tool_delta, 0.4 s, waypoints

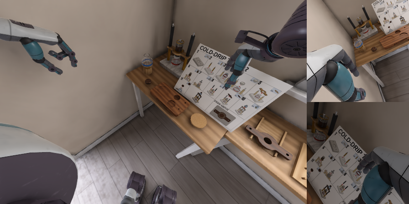R 324 301 336, -1 100 1, 43 -1 90, 95, tips 21 1 153, 30 115 155, 5 116 154. L -354 264 348, 0 100 0, -66 0 -75, 22, tips 21 -29 154, 22 -87 155, 9 -55 93. Base. Camera 557, 0 83 55, 100 0 0

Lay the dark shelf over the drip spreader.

R370428526502499517501t500500500i500501500m500500500 L500500500500500500499t501500500i501500500m500500500 B500500500
